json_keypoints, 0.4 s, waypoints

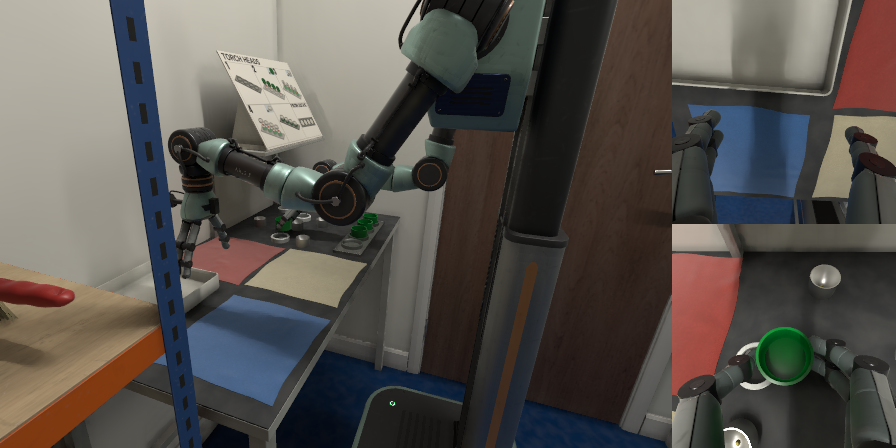R 578 -210 800, 61 5 -79, 7 -100 0, 47, tips 0 -32 146, 12 32 147, -12 33 147. L 544 238 875, 0 0 -100, 0 -100 0, 126, tips 0 75 145, 12 -74 147, -12 -74 147. Base. Camera 58 830 1216, 29 -89 -34, -95 -32 3
{"right": {"points": [505.1, -215.8, 894.6, 575.9, -176.7, 799.8, 580.6, -244.0, 799.5], "thumb": [0.0, -32.3, 145.5], "index": [11.5, 31.9, 146.7], "middle": [-11.5, 32.7, 146.5]}, "left": {"points": [544.6, 237.9, 995.0, 544.3, 164.9, 875.0, 544.3, 311.0, 875.0], "thumb": [0.0, 75.2, 145.4], "index": [11.5, -74.1, 146.5], "middle": [-11.5, -74.1, 146.5]}, "base": [0.0, 0.0, 0.000]}

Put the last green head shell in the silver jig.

{"right": {"points": [379.6, -259.4, 895.9, 441.3, -212.2, 800.7, 457.0, -262.7, 800.5], "thumb": [0.0, -23.3, 143.9], "index": [11.5, 25.2, 145.7], "middle": [-11.5, 26.0, 145.6]}, "left": {"points": [544.5, 237.7, 995.1, 544.4, 164.7, 875.0, 544.4, 310.8, 875.1]}}
